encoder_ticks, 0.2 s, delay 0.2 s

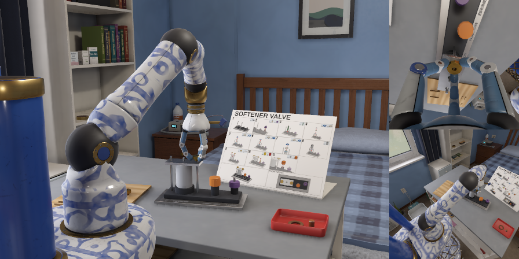R joints 26 46 42 81 -32 65 -153, 599 0 158, 0 0 -100, -99 12 0, 25, tips 0 -20 146, 19 10 146, -17 10 146. Torso joints 563. Base. Camera -644 -573 510, 89 42 -19, 42 -91 -2
2339,2573,2523,2966,1687,2791,311,25,0,-20,146,19,10,146,-17,10,146,563,0,0,2048

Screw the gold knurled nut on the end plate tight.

2265,2531,2386,2970,1798,2756,859,9,0,-4,139,-2,-1,134,2,-2,134,563,0,0,2048
